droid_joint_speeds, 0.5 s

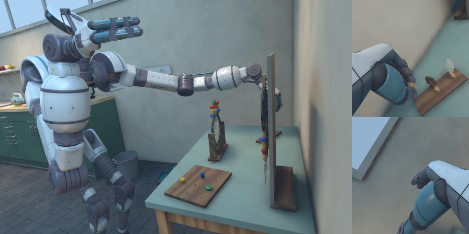R joints 68 14 4 132 19 -82 101, 740 -226 596, 73 68 3, 68 -72 -9, 119, tips 21 -14 152, 30 130 154, 6 130 155. L joints 84 49 -31 53 74 -68 -37, 885 616 152, 1 1 -100, -92 39 0, 4, tips 21 -45 153, 30 -75 154, 6 -65 153. Torso joints 424. Base. Camera 1161 -660 501, -58 77 -25, 81 57 -13

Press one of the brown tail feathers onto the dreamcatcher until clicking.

[0.00, 0.00, 0.00, 0.00, 0.00, 0.00, 0.00, 0.00, 0.000, 0.000, 0.000, 0.000, 0.000, 0.000, 0.000, 0.000, 0.000, 0.02, 0.16, -0.01, 0.64, -0.18, -0.20, 0.75, 1.00, 0.002, -0.014, -0.005, -0.001, 0.011, -0.005, 0.000, 0.002, 0.000, -0.001, 0.000, 0.000, 0.000]
